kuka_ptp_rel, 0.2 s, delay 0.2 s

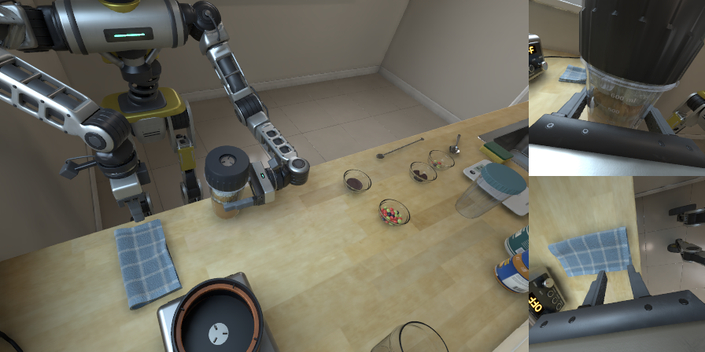R joints 115 17 -129 85 -66 60 143, 514 -98 104, 11 0 -99, -99 -4 -11, 37. L joints 43 15 -11 50 101 -99 90, 526 107 84, -12 -98 -14, -99 12 0, 86. Torso joints 476. Camera 929 -54 633, -56 38 -74, 45 89 12

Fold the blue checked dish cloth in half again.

R: PTP_REL {A1 -3.30, A2 0.98, A3 0.55, A4 0.95, A5 -4.16, A6 -1.40, A7 2.17}
L: GRIP(76.3)
